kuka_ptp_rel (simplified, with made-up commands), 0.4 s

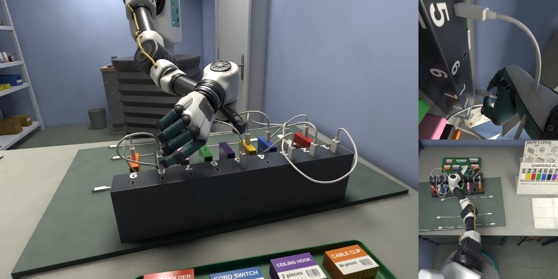R joints 29 41 40 -37 -71 31, 334 -771 160, -69 -51 -52, 53 -84 12, 4, tips 17 33 107, 19 59 109, 7 45 63, -10 43 56, -22 42 51. Torso joints 437. Base. Camera 519 -1096 347, -25 89 -39, 96 27 -2

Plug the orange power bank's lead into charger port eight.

PTP_REL {A1 1.86, A2 -1.15, A3 -4.17, A4 -4.01, A5 1.05, A6 1.23}
GRIP(0.0)
SET_thumb({thumb_x 1.6, thumb_y 0.1, thumb_z 0.3})
